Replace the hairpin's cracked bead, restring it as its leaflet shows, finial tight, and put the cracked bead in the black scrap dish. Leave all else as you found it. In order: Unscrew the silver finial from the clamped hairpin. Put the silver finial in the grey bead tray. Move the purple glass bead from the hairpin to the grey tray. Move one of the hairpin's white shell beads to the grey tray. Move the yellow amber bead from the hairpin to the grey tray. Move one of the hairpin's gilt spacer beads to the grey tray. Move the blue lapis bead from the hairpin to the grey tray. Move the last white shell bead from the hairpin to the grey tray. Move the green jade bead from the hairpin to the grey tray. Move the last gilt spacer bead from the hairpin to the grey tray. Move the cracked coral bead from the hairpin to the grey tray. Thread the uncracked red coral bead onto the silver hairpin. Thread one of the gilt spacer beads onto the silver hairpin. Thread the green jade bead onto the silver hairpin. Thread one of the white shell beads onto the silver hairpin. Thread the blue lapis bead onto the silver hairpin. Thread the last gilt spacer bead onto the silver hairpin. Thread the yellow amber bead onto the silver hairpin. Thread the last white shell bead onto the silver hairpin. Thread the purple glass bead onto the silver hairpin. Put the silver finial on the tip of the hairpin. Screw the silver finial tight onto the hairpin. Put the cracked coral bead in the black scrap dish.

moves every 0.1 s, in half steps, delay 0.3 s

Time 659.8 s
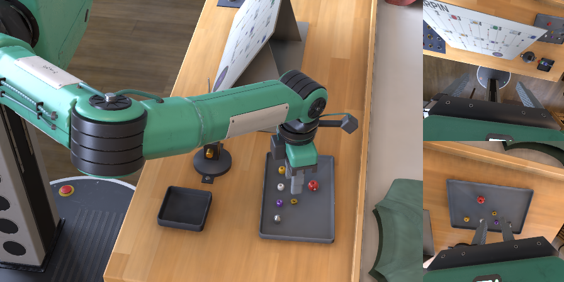C544 R532752478499600500519501402030e460666426 L494674567500600500485500401110e497639657

hold
hold
R498508501
R498518501
R497524500
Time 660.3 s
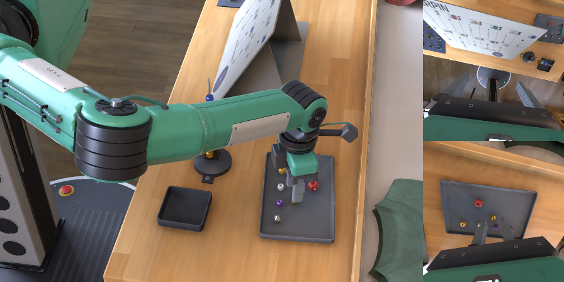C544 R532755478500600500519500402030e461667426 L494674567500600500485500401110e497639658

R497524500
R497520500
R498512501
R498506501
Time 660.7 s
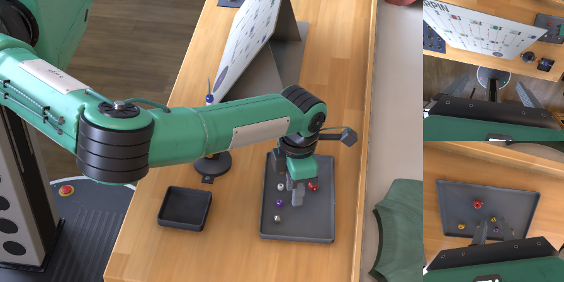C544 R532759478500600500519500402030e462670427 L494674567500600500485500401110e497639658

hold
hold
R497498503500500500479
hold
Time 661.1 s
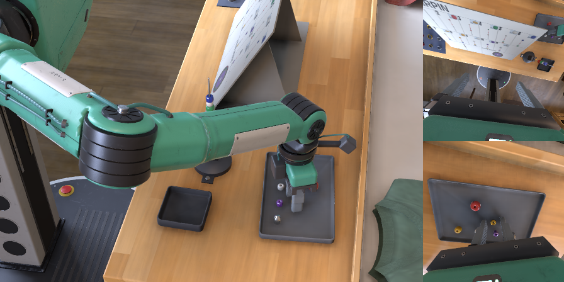C544 R532762478500600500519500402030e462671427 L494674567500600500485500401110e497639658

hold
R498498501
R498498501500500500496
hold
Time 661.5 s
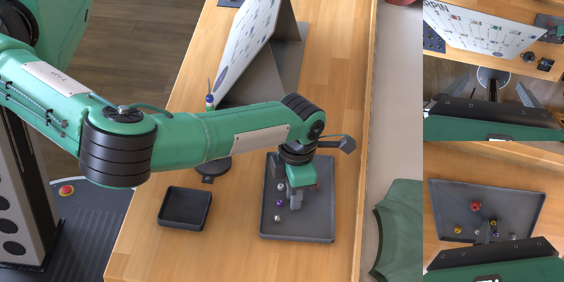C544 R532762478500600500519500402012e462671427 L494674567500600500485500401110e497639658

hold
R498490501
R498482501
R498472501
R496464501
R488444505
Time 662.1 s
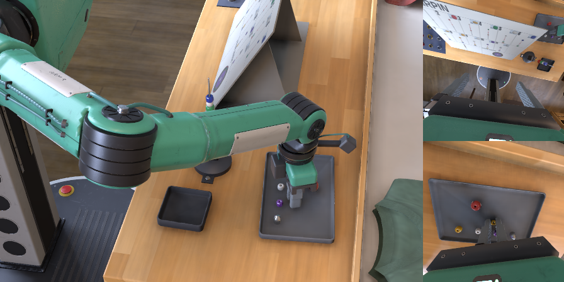C544 R532760478500600500519500402012e462670427 L494674567500600500485500401110e497639658

R481426511e486464496
R466412521e479454494
R452408530500500500500e475454492
R446408533
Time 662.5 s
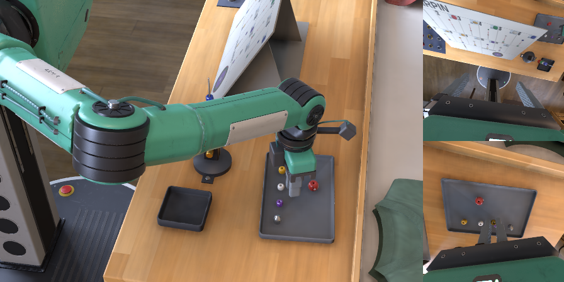C544 R530749479500600500519500402012e459665425 L494674567500600500485500401110e497639658

R446408533
R446410533
R446408533
R445408534e476456502
